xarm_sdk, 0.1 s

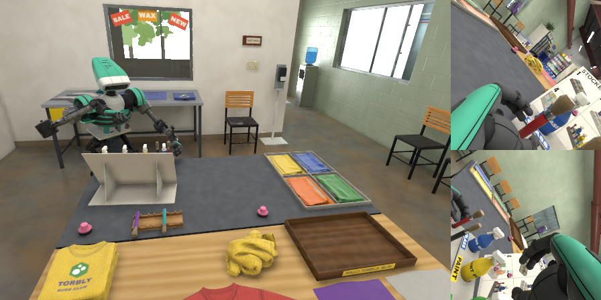R 560 -238 266, 61 -15 -78, 71 54 45, 35, tips 15 22 124, 24 72 125, 7 72 125, -10 40 66, -22 39 60. L 721 -23 88, 23 -97 -11, -97 -23 1, 30, tips 15 -25 124, 23 -69 125, 6 -69 125, -10 -40 70, -21 -39 60. Base. Camera 1904 -1057 806, -53 74 -41, 80 60 4
right.set_servo_cartesian([560.0, -238.3, 266.2, 149.7, 25.8, 112.7])
right.set_gripper_position(313)
right.move_thumb(15.2, 21.8, 123.9)
right.move_index(24.1, 72.5, 125.3)
right.move_middle(6.6, 71.9, 125.4)
right.move_ring(-10.0, 40.4, 65.7)
right.move_little(-21.7, 39.1, 59.7)
left.set_servo_cartesian([720.6, -22.8, 88.2, 173.5, -83.7, -70.2])
left.set_gripper_position(262)
left.move_thumb(14.8, -24.7, 124.3)
left.move_index(23.4, -69.5, 125.5)
left.move_middle(5.9, -69.1, 125.4)
left.move_ring(-10.1, -39.9, 70.5)
left.move_little(-21.2, -38.5, 59.6)
base.move(0.0, 0.0, 0.0)

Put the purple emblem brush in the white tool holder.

right.set_servo_cartesian([560.0, -238.2, 266.1, 149.7, 25.8, 112.7])
right.set_gripper_position(316)
right.move_thumb(15.4, 22.5, 124.0)
right.move_index(24.0, 72.6, 125.2)
right.move_middle(6.5, 72.0, 125.4)
right.move_ring(-10.1, 40.6, 65.7)
right.move_little(-21.0, 38.8, 59.2)
left.set_servo_cartesian([718.4, -7.4, 93.8, 174.1, -83.9, -70.8])
left.move_thumb(15.0, -24.7, 124.3)
left.move_middle(5.9, -69.2, 125.3)
left.move_ring(-10.2, -39.9, 69.4)
left.move_little(-21.1, -38.4, 59.5)
base.move(0.2, 0.2, 0.0)
